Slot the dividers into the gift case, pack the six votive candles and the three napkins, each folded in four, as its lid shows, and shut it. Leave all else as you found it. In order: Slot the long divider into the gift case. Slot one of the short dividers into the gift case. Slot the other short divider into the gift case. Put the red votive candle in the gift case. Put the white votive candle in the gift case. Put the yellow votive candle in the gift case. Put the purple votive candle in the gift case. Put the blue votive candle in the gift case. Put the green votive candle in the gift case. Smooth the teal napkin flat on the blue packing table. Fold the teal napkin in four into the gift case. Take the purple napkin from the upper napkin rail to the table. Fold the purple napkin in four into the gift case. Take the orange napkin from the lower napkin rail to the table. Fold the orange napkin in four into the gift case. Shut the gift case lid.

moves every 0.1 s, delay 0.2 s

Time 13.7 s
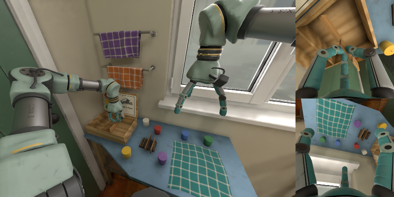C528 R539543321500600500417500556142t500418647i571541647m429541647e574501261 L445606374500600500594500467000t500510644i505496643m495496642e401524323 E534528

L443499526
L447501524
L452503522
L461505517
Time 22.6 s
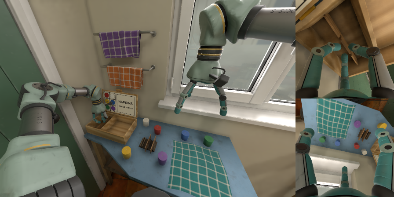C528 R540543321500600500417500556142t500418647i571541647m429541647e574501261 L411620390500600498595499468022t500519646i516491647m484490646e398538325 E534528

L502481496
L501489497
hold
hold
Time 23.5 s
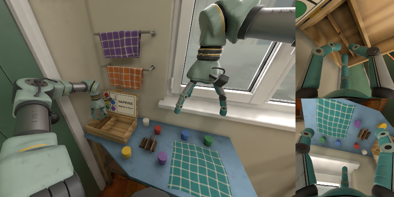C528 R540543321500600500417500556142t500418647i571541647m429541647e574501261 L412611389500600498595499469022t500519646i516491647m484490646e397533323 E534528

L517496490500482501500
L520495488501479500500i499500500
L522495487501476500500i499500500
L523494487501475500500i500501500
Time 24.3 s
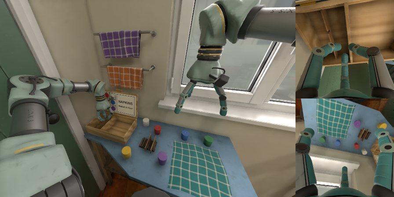C528 R540543321500600500417500556142t500418647i571541647m429541647e574501261 L424610384500600499599500512022t500519646i516491647m484490646e397530322 E534528

L524495487500475500500
L524494487500474500500
L524495487500474500500
L523495487500474500500i499500500
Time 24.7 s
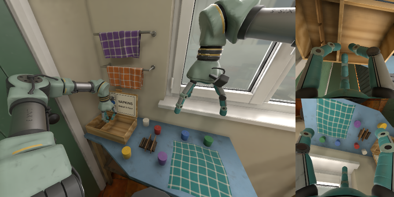C528 R539543321500600500417500556142t500418647i571541647m429541647e574501261 L431609380500600499592500538022t500519646i517491647m484490646e397529322 E534528

L523495487501475500500t500497499i495503498m504503499
L524495487501475500500t500501500i499500500m499500500
L524494487501475500500t500497499i496502498m503502498
L524495487500475500500t500501501i502499501m499499501
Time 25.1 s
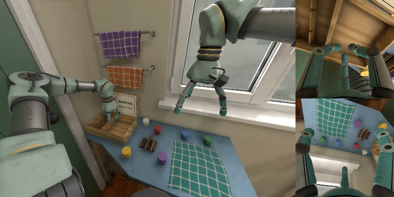C528 R539543321500600500417500556142t500418647i571541647m429541647e574501261 L437608377500600499581500559018t500518646i514492646m485492646e398528322 E534528

L523495487500475500500
L524495487500475500500
L524495486500475500500e510497506
L524495487500474500500
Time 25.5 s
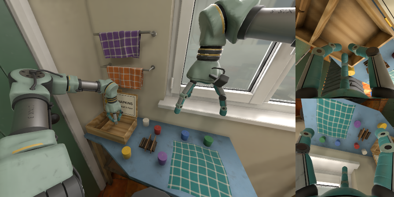C528 R539543321500600500417500556142t500418647i571541647m429541647e574501261 L446607373500600500559500581020t500518647i515491647m484491647e401525323 E534528

L524497487500474500500
L524498487500474500500
L525500487500475500500
L525501486500475500500
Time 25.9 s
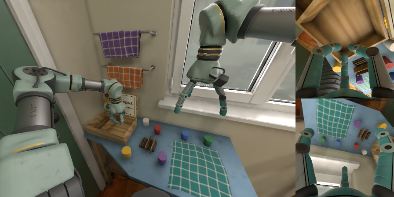C528 R539543321500600500417500556142t500418647i571541647m429541647e574501261 L453606370500600500535500594020t500518647i516491647m484491647e404523325 E534528

L525502486500475500500
L525502486500475500500
L526503487500475500500
L526503487500474500500
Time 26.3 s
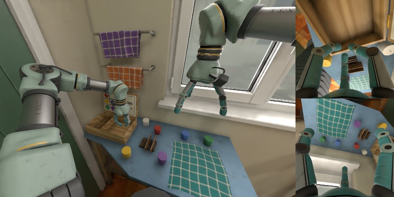C528 R539543321500600500417500556142t500418647i571541647m429541647e574501261 L461607366500600500509500600020t500518647i516491647m484491647e408522327 E534528

L526503487500474500500
L526503487500474500500e517501510
L526503486500475499500e517502510
L525504487500475499500
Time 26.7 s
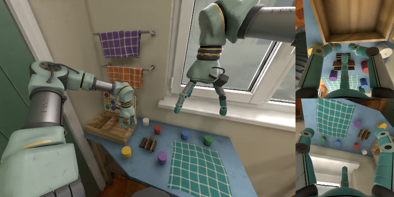C528 R539543321500600500417500556142t500418647i571541647m429541647e574501261 L468608363499600499485501599020t500518647i516491647m484491647e412521329 E534528

L525504487500475499500
L526504487500475500500
L526503487500475500500
L526503486500475500500
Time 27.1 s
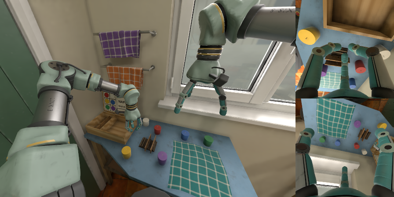C528 R539543321500600500417500556142t500418647i571541647m429541647e574501261 L476610359500600499459501591020t500518647i516491647m484491647e417521331 E534528

L526503486500475500500
L526503486500474500500
L525503487500474500500
L525504487500474500500e522503509
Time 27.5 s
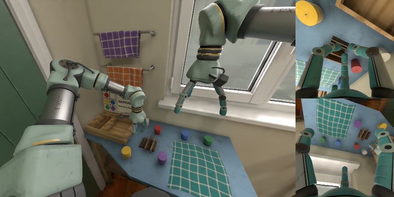C528 R539543321500600500417500556142t500418647i571541647m429541647e574501261 L485611355500600499434500575020t500518647i516491647m484491647e426519334 E534528

L525503487500475500500
L525504487500475500500
L524503488501477499500
L521503489501480499500
